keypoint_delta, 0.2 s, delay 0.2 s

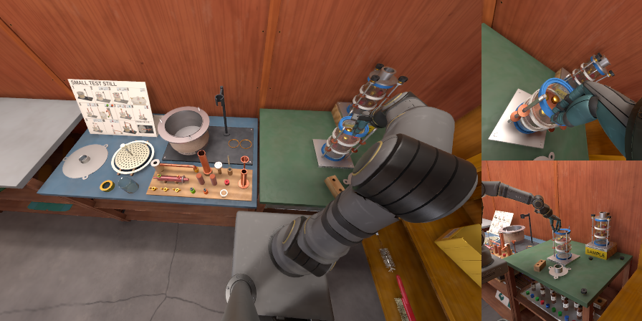R 434 452 424, 0 100 0, 42 0 91, 0, tips 12 29 106, 17 41 105, 4 42 105. Base. Camera 667, 0 84 54, 100 0 0

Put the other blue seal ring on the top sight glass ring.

R500500500491500481509500519t501492499i500517501m500515500 B500500500
